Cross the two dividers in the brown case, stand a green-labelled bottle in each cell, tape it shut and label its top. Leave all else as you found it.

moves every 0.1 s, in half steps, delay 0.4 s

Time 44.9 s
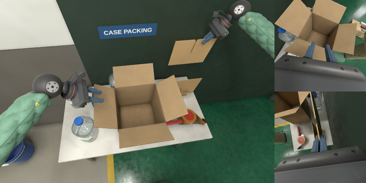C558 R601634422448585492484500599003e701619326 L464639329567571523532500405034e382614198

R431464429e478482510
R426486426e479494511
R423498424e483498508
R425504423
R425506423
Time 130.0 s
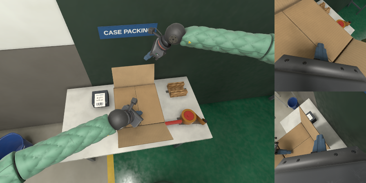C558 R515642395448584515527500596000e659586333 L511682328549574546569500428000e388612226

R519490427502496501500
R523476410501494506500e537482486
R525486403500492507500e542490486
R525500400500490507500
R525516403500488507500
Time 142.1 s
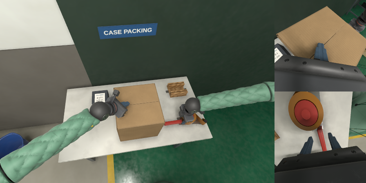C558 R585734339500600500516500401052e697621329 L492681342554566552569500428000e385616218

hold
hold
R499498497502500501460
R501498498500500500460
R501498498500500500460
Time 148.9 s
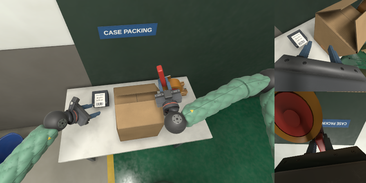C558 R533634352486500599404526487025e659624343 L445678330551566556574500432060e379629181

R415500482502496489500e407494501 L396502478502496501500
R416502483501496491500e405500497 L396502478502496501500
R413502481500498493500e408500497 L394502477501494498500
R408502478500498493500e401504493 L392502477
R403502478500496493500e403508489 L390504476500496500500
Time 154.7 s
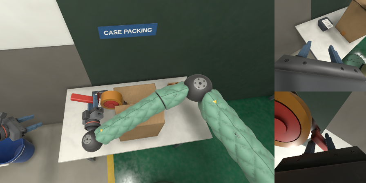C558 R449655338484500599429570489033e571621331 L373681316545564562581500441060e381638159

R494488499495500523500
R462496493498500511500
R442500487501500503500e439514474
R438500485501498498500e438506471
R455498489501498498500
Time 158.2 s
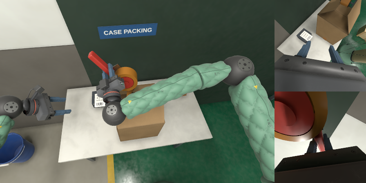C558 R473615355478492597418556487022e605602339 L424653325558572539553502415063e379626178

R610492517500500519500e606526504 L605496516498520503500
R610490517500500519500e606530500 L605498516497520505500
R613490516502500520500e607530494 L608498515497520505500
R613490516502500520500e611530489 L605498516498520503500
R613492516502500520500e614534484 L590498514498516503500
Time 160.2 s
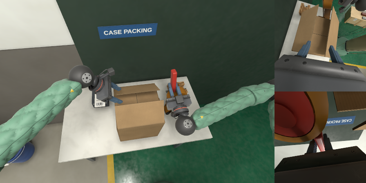C558 R549645354483488598402514485022e677636338 L484649336561579509515500401063e388607221

hold
L506500499500500500518
L511510497
L515520498500500500534
R504496498499500497500 L514522500
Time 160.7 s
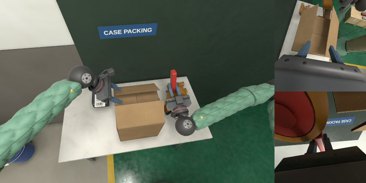C558 R549646354483488598402515484022e677636338 L484649336561579509515500401063e388607221

L516524501502500501514
L516530501
L513538501500500500495
L511548502e506514525
R499496497504500500500 L507556504500500500477e506516528
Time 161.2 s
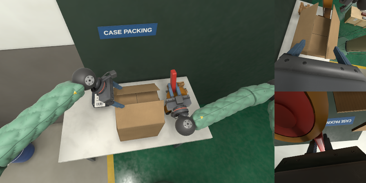C558 R549645354482488598402516484022e677636338 L486653336561579509515500401097e388608222

R498494496512498500500 L505558508e505520526
R495494497518496502500 L502558508500500500484e505524526
R493492496523496500500 L502556508e505524526
R493490496523496500500 L501546506500500500496e506520525
R494490494521498501500 L502538501
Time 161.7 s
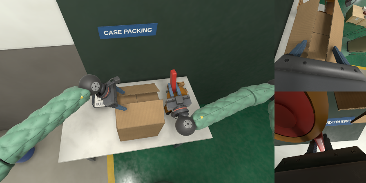C558 R549645354482487598402516485022e677636339 L488665337561579509515500401081e388612225

R496494495513498501500 L503524499
hold
hold
R504496498
hold
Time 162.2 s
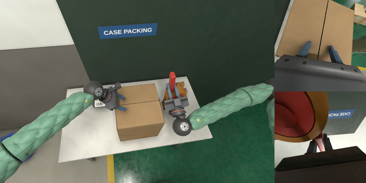C558 R547644354480468593403517485022e675636339 L488679340561578509515500401060e388616228

R495496497501500503500
R482498496500500507500e468512510
R473498495499500509500e459512512
R474494496e464508513
R478488493500500500500e471500508
R484478495501500503500
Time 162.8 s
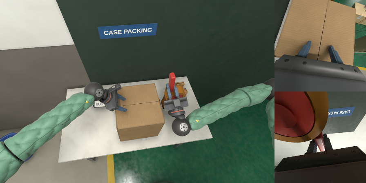C558 R546644353480466592403516484022e674637340 L488681340561579509515500401060e388617228

R488468497501500503500
R489464495501500503500
R489464495501500503500e488486504
R490462496501500503500e491482504
R493458496501500503500e490488501
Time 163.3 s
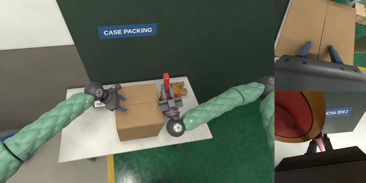C558 R540643352480466592402516485023e667636342 L488681340561579509515500401060e389617228

R495458497e494490501
R495460497501500503500e494490501
R495464497501500503500e490488501
R484480495501500498500e483494504 L502500497
R468494492501500494500e462496507
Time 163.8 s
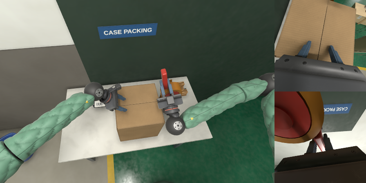C558 R536635352479466592403520485023e664630342 L488681340561579509515500401060e388617228

R445502490501500491500e440498512
R429504486501500491500e421500514
R418506484502498489500e414500513
R415510485502498485500e410498508
R417510486502500485500e411498506 L491490499
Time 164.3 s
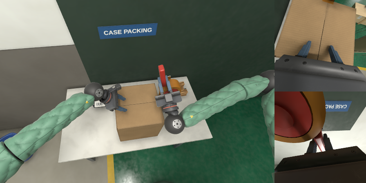C558 R532629351477466591404525485023e660625343 L488681340561578510515500401061e388617228

R418508484501500487500e411500503 L472478499500496500500
R416508483501500487500e410498501 L443472505501490498500
R417506482502500485500e417496498 L417482512502484497500
R416506483502500485500e416498495 L397490518502480497500
R418508484502500485500e420498493 L394494519502480497500
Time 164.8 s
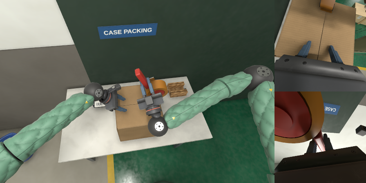C558 R510630348473468591409539486023e638621345 L487681340561578509515500401060e388617228

R420510485502498485500e419500490 L394494519505480496500
R421514484503498483500e420504488 L394496514505480496500
R421516484502500485500e415504485 L393496506502478497500
R420516485501500484500e419506483 L394498496502478497500
R420514485502500485500e420510481 L394500486503478495500
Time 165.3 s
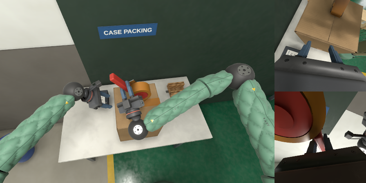C558 R486632344468470590416553488023e615618344 L464677343562576519529501404060e384620215

R420516485502500485500e419510478 L393500476503478495500
R421514484501500487500e419510475 L399500465505478496500
R421514484502500485500e424508474 L403502459504478498500
R424514486502498485500e425512472 L405502453502480497500
R436514489502500485500e436510474 L407502449503480495500
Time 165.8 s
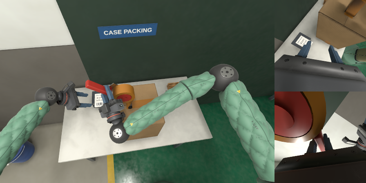C558 R463637340463474589427568489022e595616339 L434678344560573534548502412060e380625200

R447514491502500485500e442512476 L407502449503480495500
R456516491502500485500e448512477 L405502448503480495500
R463516491502500485500e456510480 L404504450502480497500
R465518492501500484500e461508480 L405504448502478497500
R471520494502500482500e462510481 L416502453502480497500
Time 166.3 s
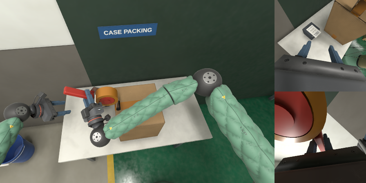C558 R441642337459478589439579491022e576615332 L406679333555569548564502424060e379631180

R480526495502500485500e467514484 L428500460502484497500
R490526496503500488500e476516490 L456498475501492498500
R503520499502500489500e483516494 L483498489500496500500
R507510500e490510496 L501496498
R507502500e487510494
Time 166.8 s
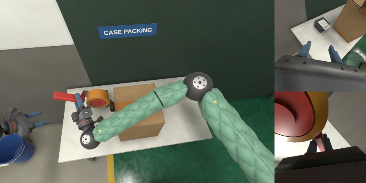C558 R430648335456483588451587493022e567615328 L379681319547565559578500438060e380638162

Re487508494
hold
R504494498
R508498498
R512502500
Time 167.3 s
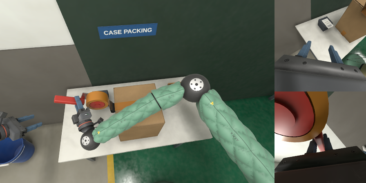C558 R429654335455484588455589493022e565617327 L373681316545564562581500441060e381638159

R513510501501500494500
R512518500
R507522500503500492500
R506522499502500489500e484512492
R506524499e484510492
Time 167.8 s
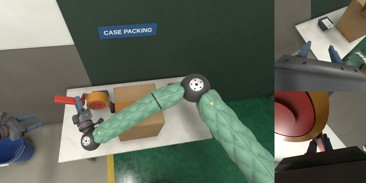C558 R429654335455484588455589493022e566618327 L373681316545564562581500441060e381638159

R506524499e485514493
R506520499
R508516498
R516500501502500501500
R531480503500500512500
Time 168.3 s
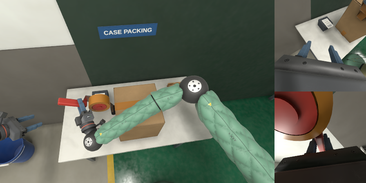C558 R430661335455485588457590493023e565620327 L373681316545564562581500441060e381638159

R540466504497500520500e520510513
R542462505496500521500e519510512
R545460504498500522500e519512512
R543462503498500522500e523510512
R542460505499500525500e521512511
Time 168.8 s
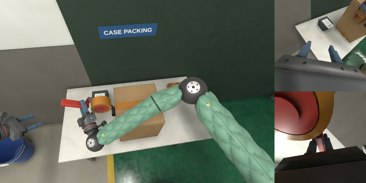C558 R432663336456483588451587492024e567624329 L373681316545564562581500441060e381639159

R542460505499500525500e521514511
R543458506498500527500e521514511
R545462504496500526500e520516510
R545462504498500527500e518518509
R543460503498500527500e518518509
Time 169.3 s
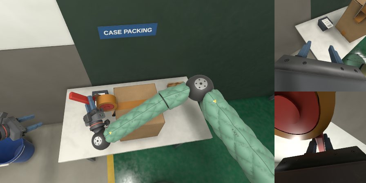C558 R443655337461476589430571489024e575626333 L373682316545565562581500441060e381639159

R533464504498500522500e511516505 Le498498515
R514470500499500516500e494512499
R484484495500500504500e473510490 Le498502515
R454490490501500494500e449502480
R440500486503500488500e442502476
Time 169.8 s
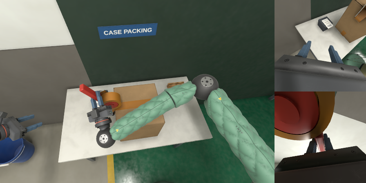C558 R454645339469470590414548486023e584629337 L373681316545564562581500441060e381638159

R442496487504500486500e445494475
R460500492502500489500e456504480
R484494495e474506489
R501494498499500497500e487506494
Re489506495
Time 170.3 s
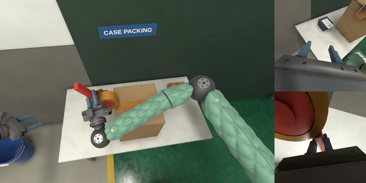C558 R447642338470469590412546487022e577629335 L373681316545564562581500441060e381638159

hold
hold
hold
hold
hold
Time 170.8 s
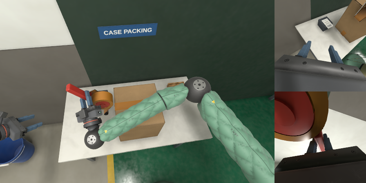C558 R441642337469470590414550487022e573629333 L374681316545565561581500441060e381638159

L502496497
L502496497
hold
hold
R496472510
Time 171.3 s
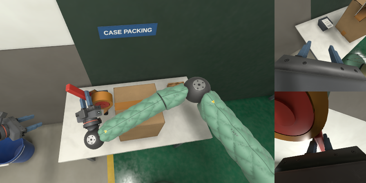C558 R441642337469470590414550487022e573629333 L373681316545564562581500441060e381638159

R492446521501498498500e496478495
R489422533499498497500e500464496
R494412541499498494500e506464499
R524418545494496491500e539462513
R560446544489492488500e573472527
R587474542485490486500e595486533
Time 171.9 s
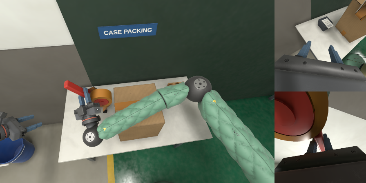C558 R440637339469470590414550487022e574626333 L373682316545564562581500441060e381638159

R598496535483488485500e609490533
R602510528483488485500e614496529
R604510527483488485500e616496522
R600508525483490485500e613494516
R602508526483490482500e616496511
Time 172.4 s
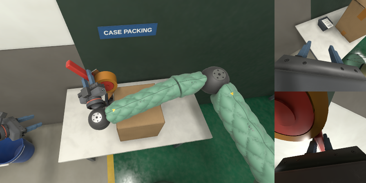C558 R449621351462480590419555478022e591616338 L373681316545564562581500441060e381638159

R602510526483488482500e617498505
R606512523483488485500e621496498
R606514519483490485500e616496492
R605514513485490486500e608494485
R603514508487490487500e609496480
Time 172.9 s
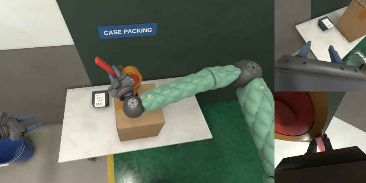C558 R476625359451501587430560460022e625614344 L373681316545564562581500441060e381638159

R604518503487492487500e609500476
R604520499487492487500e608500471
R608524497490492486500e607502465
R607522494491492488500e605502459
R606524493489494488500e600504456
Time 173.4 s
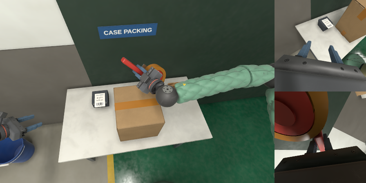C558 R505630364444520580443560444022e661612341 L373681316545565562581500441060e381638159

R607524491489494488500e599506451
R603526489489492488500e595504446
R602538488487492487500e590504443
R594548485485490486500e579512445
R585564480482488484500e569512449
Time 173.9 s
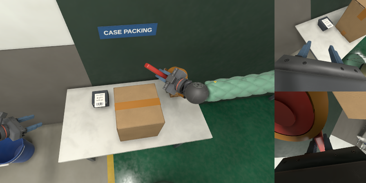C558 R534637363441535573453558434022e692613329 L373681316545564562581500441060e381639159

R572580479481488481500e550512461
R555592476479486480500e530508474
R539600472478486479500e512510491 L503498502502500501500
R528602470477486476500e499510506 L519502512507504504500
R523604470477486476500e489512514 L537512523513510510500
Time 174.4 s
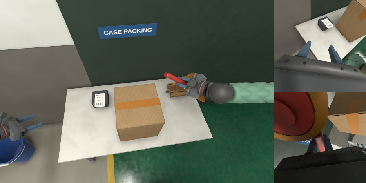C558 R559650360439550561465553422022e718616313 L373681316545564562581500441060e381638159

R522604469478484479500e486508515 L558520536517514515500
R523606470478484479500e481512519 L569524545522516518500
R523602470476486478500e478514524 L572524547523516519500
R522600469476486478500e469512530 L574524548525518520500
R523604467476484478500e469518530 L576528548525518520500
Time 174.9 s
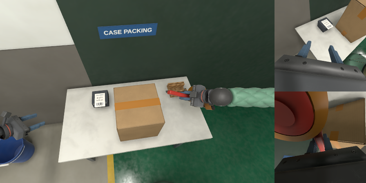C558 R569678353444572541485539409022e724620309 L377683319545563563578506438060e380638161

R522602469478484479500e466520533 L575524546524518518500
R523602470480486478500e459524536 L573526545524518518500
R522598472482488479500e459526536 L574522548525518520500
R519598477484490483500e463530533 L576528548525518520500
R513588487490494489500e463534529 L575526546523518519497e498502546
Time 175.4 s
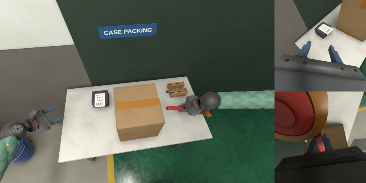C558 R575708345454588514504518402022e719625313 L396691332545557569564533431060e379637170

R507578493e465534526 L568530542523518519500
R505566496e474536519 L559538537523518519492
R504546498501500498500e479524518 L545548526523518519500
R503530499e480518513 L528558515522516518491e502524534
R501512498e483508513 L515560507523514516500e506548536
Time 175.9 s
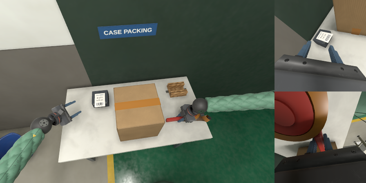C558 R579736339466594495516501401022e712633320 L416700346547549573543559432060e379637184

L508564503521514515500e507568523
R503496499500500500528 L504564498518514516495
R503498499500500500500 L504560498517514515500
L504548498513510510500e509560512
L500518500508504505500e506540509
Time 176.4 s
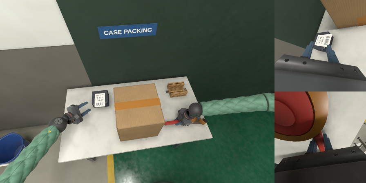C558 R579749338467594494516500401022e708639323 L426714353551542575521578441043e379645194

Le504520509
L503494499
hold
hold
hold
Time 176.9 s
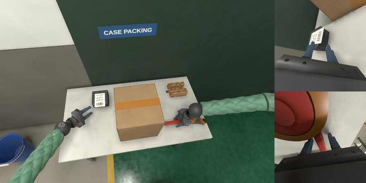C558 R579749338467594494516500401050e708638323 L426728353554538575507587450038e381659195

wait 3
L503494499
hold
hold
L514502518
L525506539e512530550
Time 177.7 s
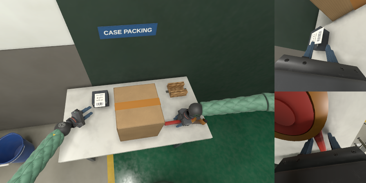C558 R579749338467594495516500401050e708638323 L426728353554538575507587451038e381659195

R503498499 L529508544e514536553
L526508537e514534546
L525504532e513528543
L522502525e512522538
L513498513
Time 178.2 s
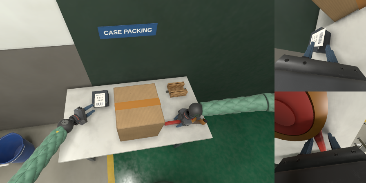C558 R579749338467594495516500401050e708638323 L429729359554538575507587451038e382661199

L505496503
hold
L503496499500500500462
hold
hold
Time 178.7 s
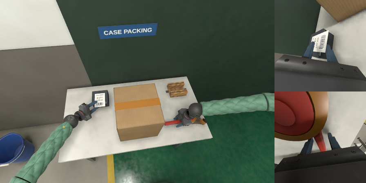C558 R579749338467594495516500401050e708638323 L434731366554538575507587451038e384666206

hold
hold
L502498497
hold
hold
L503482499493500500500
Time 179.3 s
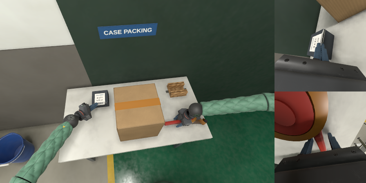C558 R579749338467594495516500401050e708638323 L434731366554538575508587451000e384666207

R503492499 L502468504488500500500
R506470499 L503456511487500499500
R507442500 L502456515487500499500
R507414500503494499500 L499454521485500498500
R507402500507488500494e512454489 L498456527485500498500
R504414500513480498500 L497454536488500500500
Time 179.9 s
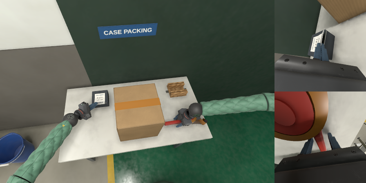C558 R579749338467594495516500401050e708638323 L434728366554541574508585447000e383662208

R500436500517472499489 L496452537491500499500
R500448500519468500500 L497450538493502500500
R500450500520466498496 L497444536496502500500e512474545
R501452498520466498500 L500434523497502501500
R498452499520468498496e494474501 L502422508499508502500
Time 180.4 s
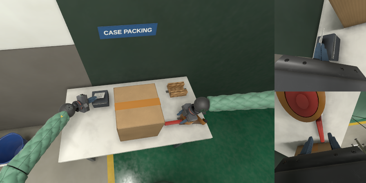C558 R581728339468595497525505403047e714628319 L433717373555548568509577437000e384651216

R498452499520468498500e498474499 L504416490500520500500
R498452499522468499496e499478497 L503416476500532500500
R500456500519468500500 L505418470500538500500
R497454501519468500496 L507414469500538500500
R497456501520468498500 L506418468500538500500
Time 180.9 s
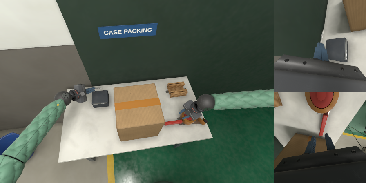C558 R580715339469595505553521418031e715622316 L432701381557551564507574434000e385642223

R497454501520468498496 L506416468500538500500
R498454499520466498500 L509418466500540500500
R499454497519468500496e503480492 L518424464500540500500e516476543
R498454499519468500500 L532432461500538500500e516472543
R498452499520468498496 L544436459500538500500
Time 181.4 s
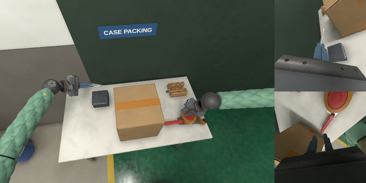C558 R579703339467594513575534443023e717616314 L433680374575551542485574435000e385639224

R498454499520468498500 L561450455500538500500
R498452499521466501497 L577458451500538500500
R498452499519468500500 L587472451499536502500
R497450498520468498500e501482494 L600482449500536500500e515496540
R492454497520468498500 L603492451498532499500e518494539
